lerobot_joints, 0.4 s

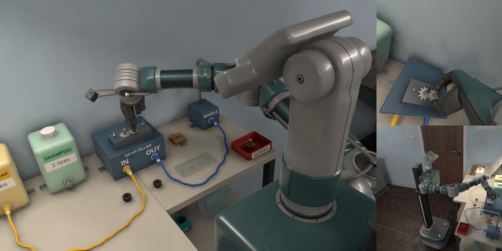R joints 102 12 -97 66 -114 80 -108, 703 0 946, -1 -4 -100, 96 -29 0, 23, tips 15 28 124, 24 66 125, 6 66 125, -10 41 58, -22 40 53. Torso joints 569. Base. Camera -149 300 1491, 73 -43 -54, -55 -83 -7
{"j1.pos": 102.0, "j2.pos": 12.5, "j3.pos": -97.5, "j4.pos": 66.5, "j5.pos": -113.5, "j6.pos": 80.3, "j7.pos": -107.8, "grip.pos": 24, "thumb_x.pos": 14.6, "thumb_y.pos": 27.9, "thumb_z.pos": 124.3, "index_x.pos": 24.1, "index_y.pos": 65.7, "index_z.pos": 125.1, "middle_x.pos": 6.3, "middle_y.pos": 65.7, "middle_z.pos": 124.6, "ring_x.pos": -10.1, "ring_y.pos": 41.0, "ring_z.pos": 58.3, "little_x.pos": -22.2, "little_y.pos": 40.4, "little_z.pos": 52.7, "t1.pos": 569.3, "forward.pos": 0.0, "left.pos": 0.0, "turn_left.pos": 0.0}

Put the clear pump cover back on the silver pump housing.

{"j1.pos": 103.8, "j2.pos": 17.6, "j3.pos": -95.9, "j4.pos": 73.1, "j5.pos": -112.6, "j6.pos": 80.0, "j7.pos": -107.9, "grip.pos": 79, "thumb_x.pos": 14.6, "thumb_y.pos": -2.0, "thumb_z.pos": 124.4, "index_x.pos": 24.1, "index_y.pos": 94.8, "index_z.pos": 125.2, "middle_x.pos": 6.3, "middle_y.pos": 94.5, "middle_z.pos": 124.9, "ring_x.pos": -10.1, "ring_y.pos": 40.3, "ring_z.pos": 63.7, "little_x.pos": -21.1, "little_y.pos": 39.6, "little_z.pos": 57.0, "t1.pos": 569.3, "forward.pos": 0.0, "left.pos": 0.1, "turn_left.pos": 0.0}
